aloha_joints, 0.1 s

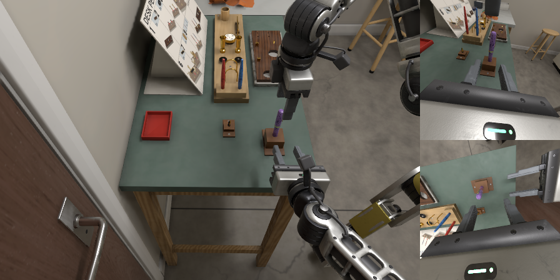R joints 4 132 4 116 -48 80 42, 326 -348 1046, 0 1 -100, 35 94 0, 59. L joints 87 -3 -102 79 -13 26 -91, 342 -279 955, -30 -91 -28, -93 34 -11, 41. Torso joints 338. Base. Camera 660 29 1553, -22 -55 -80, -92 38 -1
[1.526, -0.055, -1.780, 1.371, -0.224, 0.450, -1.581, 0.37, 0.073, 2.301, 0.072, 2.021, -0.837, 1.393, 0.738, 0.54, 0.338, 0.000, 0.000, 0.000]

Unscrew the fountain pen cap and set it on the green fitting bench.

[1.373, -0.124, -1.742, 1.266, -0.202, 0.465, -1.629, 0.37, 0.144, 2.310, -0.062, 2.072, -0.866, 1.335, 1.058, 0.37, 0.337, 0.000, 0.000, 0.000]
